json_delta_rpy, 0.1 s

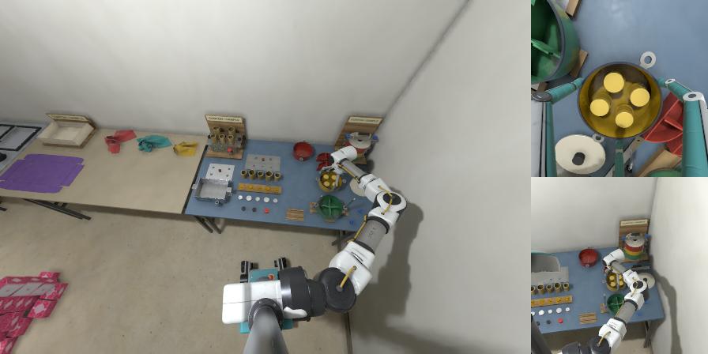R 629 -497 47, 0 0 -100, 99 -16 0, 143, tips 0 -78 200, 68 39 200, -67 39 200. Base. Head -4 59. Camera 62 -16 1104, 51 -3 -86, -7 -100 -1

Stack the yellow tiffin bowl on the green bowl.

{"arm": {"position": {"x": -5.4, "y": 1.8, "z": 19.4}, "grip": 0.74}}
